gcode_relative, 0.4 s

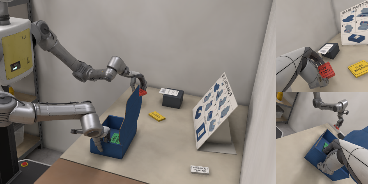R 650 -158 821, 8 11 -99, -8 99 10, 4, tips 17 40 133, 24 61 134, 6 60 134, -11 47 60. L 665 371 889, 29 0 -96, -52 -84 -16, 45, tips 13 -18 134, 25 -80 135, 7 -80 135, -11 -80 132. Base. Camera 1142 -1299 1696, -25 87 -43, 95 30 5

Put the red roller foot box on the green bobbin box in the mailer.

T1 G91 G1 X0.2 Y-0.4 Z0.0 A0.0 B0.0 C0.0 S0.2
T1 M100 (thumb) 0.0 0.0 0.9
T2 G91 G1 X-25.6 Y-81.6 Z18.5 A0.7 B-0.9 C-10.7 S30.2
